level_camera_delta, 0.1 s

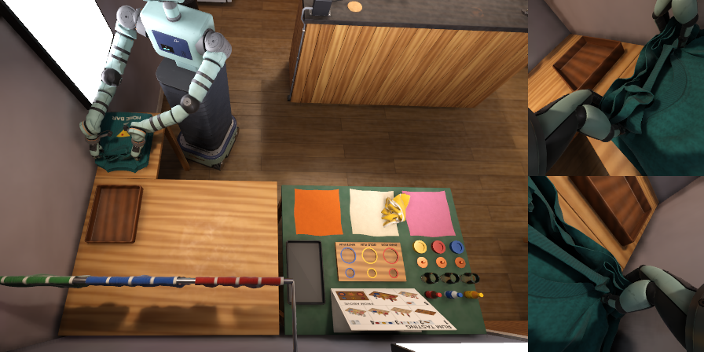R -820 1429 685, -15 95 28, -18 26 -95, 0, tips 23 35 104, 18 50 106, 4 45 104. L -620 1430 688, -12 95 30, 26 -26 93, 4, tips 9 -32 104, 19 -47 105, 2 -51 105. Base. Camera 1495, 4 93 37, 100 -4 0

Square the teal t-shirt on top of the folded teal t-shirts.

R500502497502500500500t495529484i498477488m500493496 L501502497501500500496t507470485i497520490m501511495 B500500500
